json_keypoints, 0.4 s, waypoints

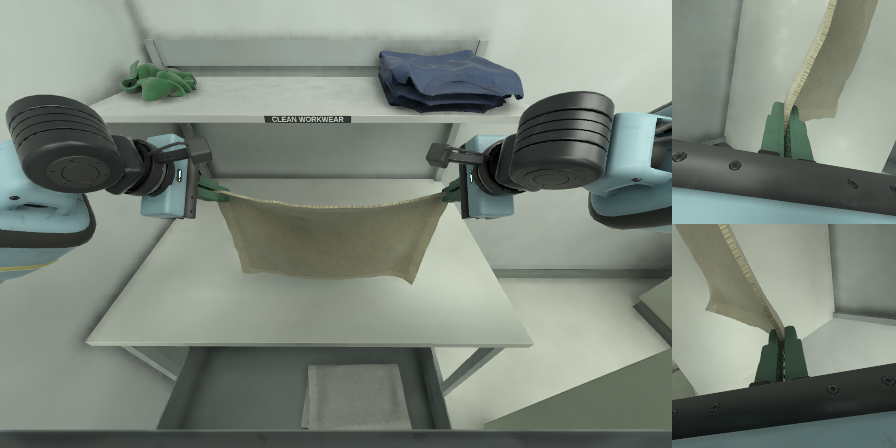R 498 -209 1152, 65 3 -76, 76 -1 65, 4. L 496 210 1154, 63 -26 -73, -76 0 -65, 3. Base. Head 0 43. Camera 137 0 1414, 73 0 -68, 0 -100 0
{"right": {"points": [420.2, -213.2, 1243.2, 489.2, -209.2, 1144.4, 507.3, -209.4, 1159.9]}, "left": {"points": [421.1, 241.5, 1242.2, 487.4, 210.0, 1146.6, 505.0, 210.0, 1161.6]}, "base": [0.0, 0.0, 0.000], "head": [0.000, 0.749]}

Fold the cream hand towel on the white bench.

{"right": {"points": [420.1, -213.2, 1243.3, 488.4, -209.2, 1143.8, 508.1, -209.4, 1160.7]}, "left": {"points": [421.1, 241.5, 1242.4, 488.5, 210.0, 1147.7, 503.7, 210.0, 1160.6]}, "base": [-0.2, 0.0, 0.000]}
